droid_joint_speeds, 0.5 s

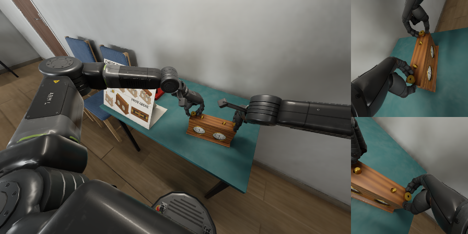R joints 107 31 -110 114 57 -74 94, 488 -84 921, 0 -1 -100, 100 -5 0, 31, tips 15 24 124, 24 69 126, 6 70 126, -10 41 63, -21 39 58. L joints 101 47 -104 109 84 -44 13, 484 112 920, 0 0 -100, -63 78 0, 30, tips 15 -24 124, 24 -69 126, 6 -70 126, -10 -41 61, -22 -39 58. Torso joints 262. Base. Camera 99 32 1347, 59 27 -76, 39 -92 -3

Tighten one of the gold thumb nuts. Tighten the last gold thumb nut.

[0.03, 0.29, -0.10, -0.16, 0.59, 1.01, -1.89, 0.68, 0.000, 0.000, 0.000, 0.000, 0.000, 0.000, 0.000, 0.000, 0.000, 0.000, 0.000, 0.005, -0.001, 0.000, 0.002, -0.08, -0.22, 0.09, 0.25, -0.94, -0.88, 2.06, 0.68, 0.000, 0.002, 0.002, 0.000, 0.000, 0.000, 0.000, 0.000, 0.000, 0.000, 0.002, 0.005, -0.001, 0.000, 0.002, 0.004, 0.000, 0.000, 0.000]
